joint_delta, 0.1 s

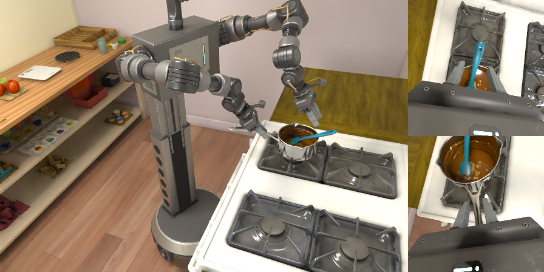R joints 105 5 -119 111 -37 -28 -38, 522 58 1158, 43 45 -78, 72 -69 0, 30. L joints 113 14 -123 91 -68 -10 9, 669 201 1228, 50 22 -84, 40 -92 0, 50. Torso joints 941. Base. Camera 1229 -836 1988, -63 50 -60, 66 75 -5

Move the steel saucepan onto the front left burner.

R527511507531488506523514 L491492481474521503490490 B500500500
